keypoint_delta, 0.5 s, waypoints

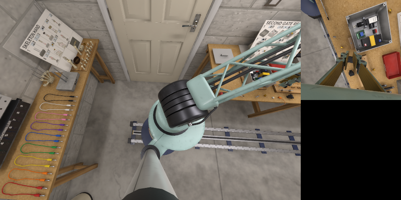R 961 677 398, 1 100 0, 49 0 87, 17. Base. Head -45 69. Camera 1627, 0 93 36, 100 0 0

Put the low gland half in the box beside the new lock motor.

R464491504515500512477500488 B500500500
